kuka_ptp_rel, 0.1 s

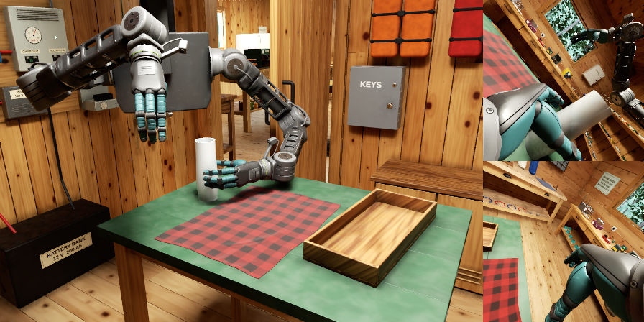R joints 83 14 -64 78 -134 92 -126, 652 -14 282, 0 0 -100, 100 0 0, 96, tips 15 -12 123, 21 106 124, 4 106 125, -13 107 122. L joints -8 48 -19 109 138 -51 -9, 368 124 92, -42 -91 1, -91 42 1, 93, tips 15 7 124, 21 -101 125, 4 -101 125, -12 -101 122. Torso joints 319. Base. Camera 1425 10 446, -94 18 -30, 19 98 -3

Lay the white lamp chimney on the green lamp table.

L: PTP_REL {A1 -0.03, A2 -0.31, A3 -0.52, A4 0.48, A5 -0.54, A6 0.69, A7 0.12}
L: GRIP(92.2)
